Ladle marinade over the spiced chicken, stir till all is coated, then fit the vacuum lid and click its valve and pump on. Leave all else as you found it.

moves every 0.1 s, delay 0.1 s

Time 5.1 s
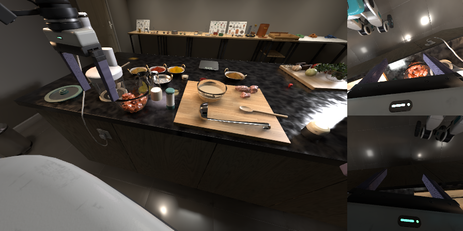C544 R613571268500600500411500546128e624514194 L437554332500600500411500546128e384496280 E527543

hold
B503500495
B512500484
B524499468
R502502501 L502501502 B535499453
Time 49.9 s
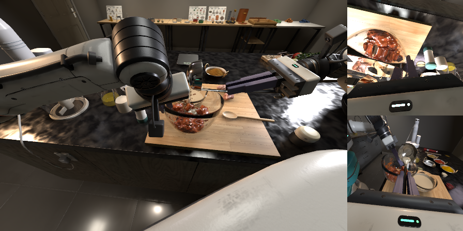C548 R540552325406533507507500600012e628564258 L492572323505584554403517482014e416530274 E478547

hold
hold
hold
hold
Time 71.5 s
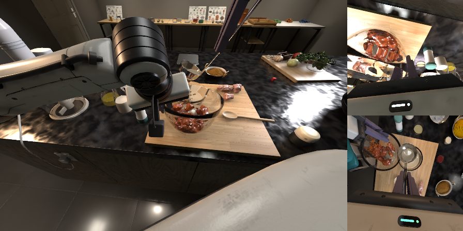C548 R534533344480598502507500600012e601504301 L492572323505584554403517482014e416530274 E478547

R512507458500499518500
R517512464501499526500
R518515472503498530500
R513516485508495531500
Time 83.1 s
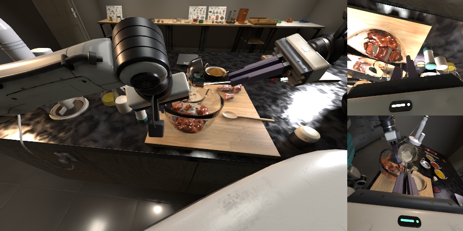C548 R541548329406532510500470596012e630560258 L492572323505584554403517482014e416530274 E478547

R487494509518498533500e488534494
R487490507515499528500e492519501
R490492506511500520500e496508505
R494494503506501511500e498502504
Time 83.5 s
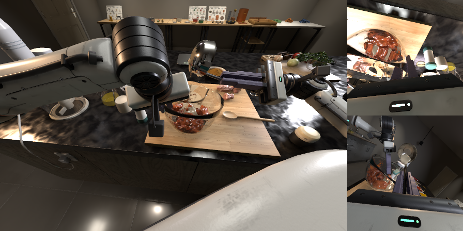C548 R535546333402484508515452586012e626570258 L492572323505584554403517482014e416530274 E478547

hold
hold
hold
hold
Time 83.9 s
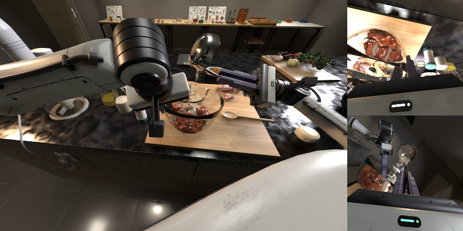C548 R534546334403478509519450584012e626570258 L492572323505584554403517482014e416530274 E478547

hold
hold
hold
hold
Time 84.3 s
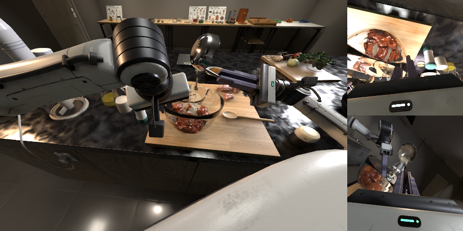C548 R534546334403478509519450584012e626570258 L492572323505584554403517482014e416530274 E478547

hold
hold
hold
hold
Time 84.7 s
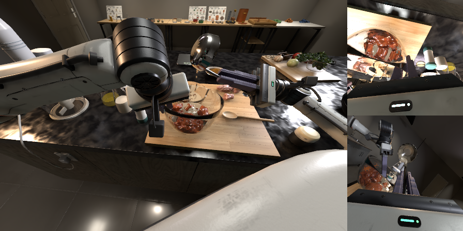C548 R534546334403478509519450584012e626570258 L492572323505584554403517482014e416530274 E478547

hold
hold
hold
hold
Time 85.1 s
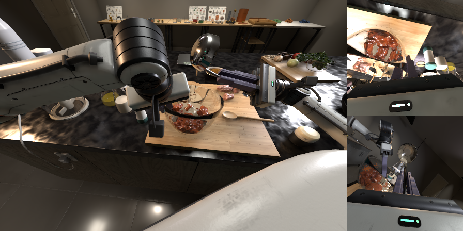C548 R534546334403478509519450584012e626570258 L492572323505584554403517482014e416530274 E478547

hold
hold
hold
hold
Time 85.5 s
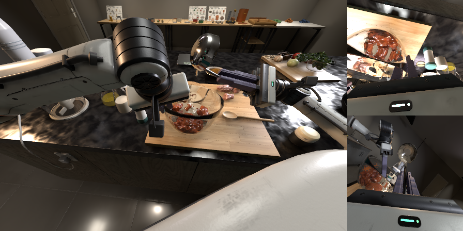C548 R534546334403478509519450584012e626570258 L492572323505584554403517482014e416530274 E478547

hold
hold
hold
hold
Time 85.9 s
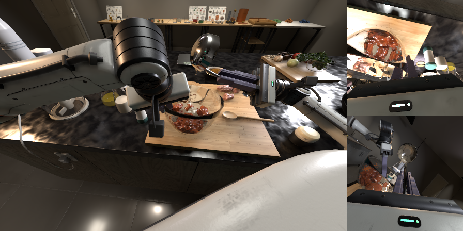C548 R534546334403478509519450584012e626570258 L492572323505584554403517482014e416530274 E478547

hold
hold
hold
hold
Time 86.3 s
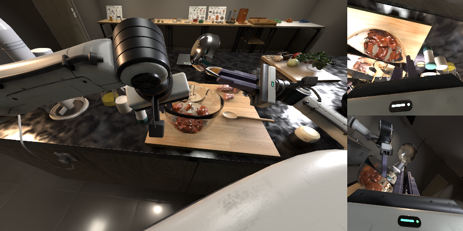C548 R534546334403478509519450584012e626570258 L492572323505584554403517482014e416530274 E478547

hold
hold
hold
hold
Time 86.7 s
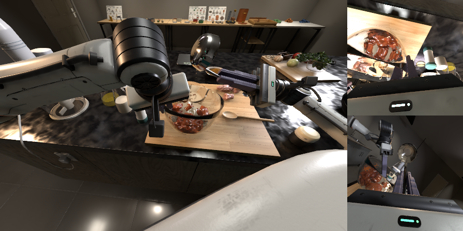C548 R534546334403478509519450584012e626570258 L492572323505584554403517482014e416530274 E478547

hold
hold
hold
hold
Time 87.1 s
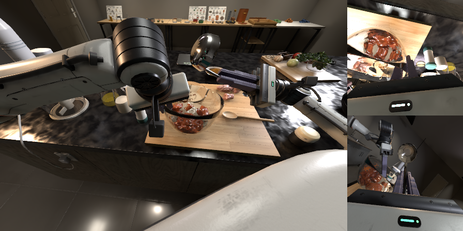C548 R534546334403478509519450584012e626570258 L492572323505584554403517482014e416530274 E478547

hold
hold
hold
hold
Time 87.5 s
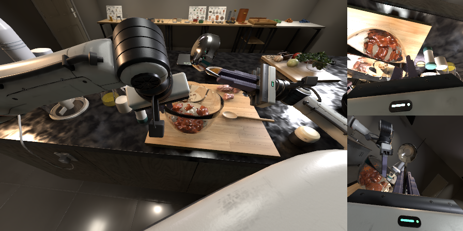C548 R534546334403478509519450584012e626570258 L492572323505584554403517482014e416530274 E478547

hold
hold
hold
hold
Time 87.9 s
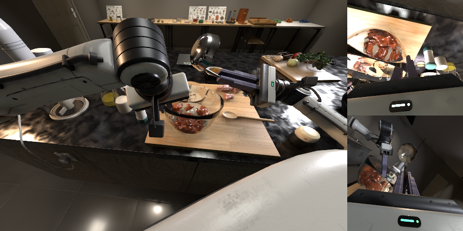C548 R534546334403478509519450584012e626570258 L492572323505584554403517482014e416530274 E478547

hold
R501499499 L498495496
R501498499e502495501 L495494493502500496500
R501497499e503493501 L491492489504499496500
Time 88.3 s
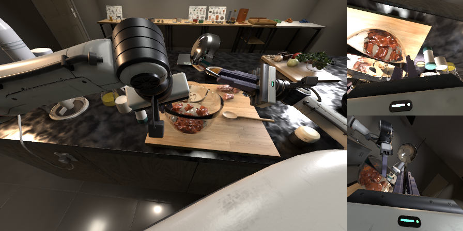C548 R535546334403478509519450584012e626569258 L491572322505584554403517482014e415530273 E478547

R502496499e503492501 L486490486505498496500e485495492
R503495499e502494500 L480488486506498496500
R502496499 L475486487506498496500
R502495499 L467484490505497497500
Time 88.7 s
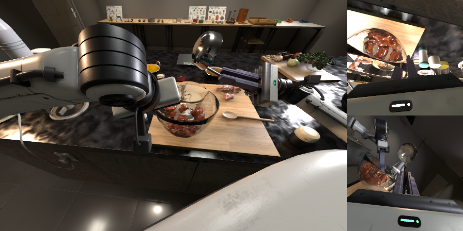C548 R536544334403478509519450584012e627567258 L484569317505579561404520482014e405529268 E478547

R503495499 L462481494504497497500
R503496498 L459482496504497497500
R501498496499500499500 L458483496505497497500
R500506490494500495500 L456485498504497497500
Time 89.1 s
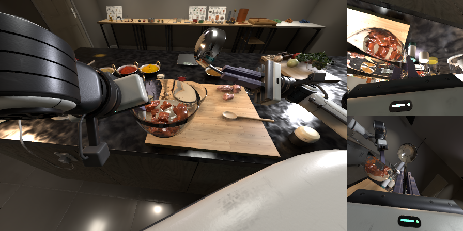C548 R537543333403479509518450585012e628566257 L465562314503575567405522480014e391529257 E478547

R499514484489501490500 L456487501503497497500e469502466
R498517481488502488500e506490477 L455491504502497497500e472503465
R497518481488501487500e506493481 L454494505
R497518483487501488500 L452496505501498497500
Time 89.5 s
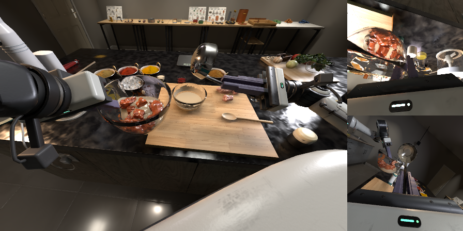C548 R536550327401496513514461591012e630562248 L447560315501574568405522477014e378532242 E478547

R496516482487501488500 L452493507
R497520482487501488500 L455496506501497497500
R497523484488501489500 L455499507501496497500
R496527486489501490500 L455504508501496497500e491506474
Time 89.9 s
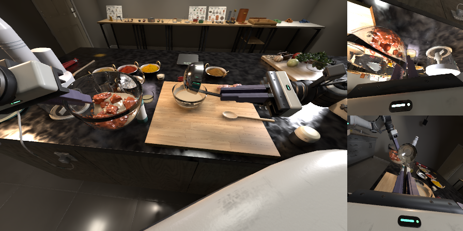C548 R535558320403517514510478597012e632555242 L426558319499573568406522475014e371536227 E478547

R496531486489501490500e502488495 L455507508501496497500e492505475
R496533486489501489500e502489499 L457509507501495497500e494505478
R496533488490501490500e503489501 L461511507501495497500e497506482
R497532491492501492500e502489504 L468514507502496497500e498507486
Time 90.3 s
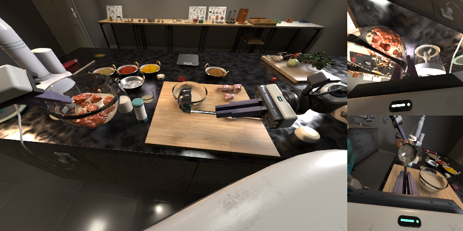C548 R532573314408537511510494599012e633549241 L405564323494574567408522468014e369538218 E478547

R498530493494500495500e501493505 L475518507502497498500e497508489
R499528496497500497500e501497505 L483521506501498497500e500508492
R500526499 L487524506e500510494
R501522499 L491525506501499497500e501509498
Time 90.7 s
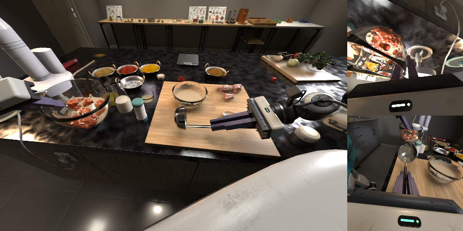C548 R532586312410542509510500599012e633548243 L395575326492574567409522464014e368542215 E478547

R501517499500500500500 L493524506e501509498
R501512499 L497519504e501506499
R500508499 L499513502e501504499
R500505499 L501507500e501503499
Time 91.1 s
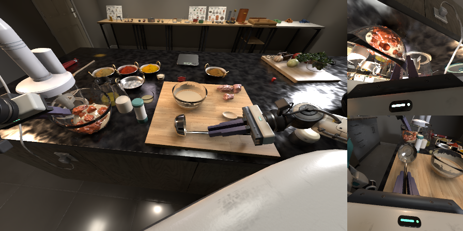C548 R532592312410543509510500599012e633548244 L392584329491574567410522464014e369545215 E478547

R501503500 L502507500e501502500
L502505500e500501498
L501503500
hold
